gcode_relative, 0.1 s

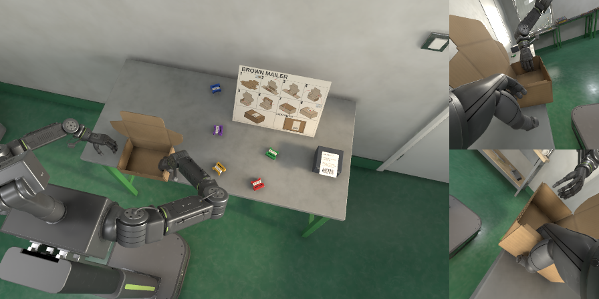R 412 -122 798, 0 -8 -100, 4 100 -8, 4, tips 12 31 102, 16 47 103, 4 49 103, -10 50 101, -23 50 92. L 416 163 869, -32 -29 -90, -34 92 -18, 50, tips 13 -8 105, 18 -71 105, 3 -70 105, -11 -71 102, -23 -73 92. Base. Camera -38 -548 2237, 39 12 -91, 24 -97 -3

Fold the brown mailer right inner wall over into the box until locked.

T1 G91 G1 X-0.1 Y0.3 Z0.1 A0.0 B0.0 C0.0 S0.0
T2 G91 G1 X4.7 Y2.8 Z-2.4 A-1.4 B2.9 C2.3 S49.6
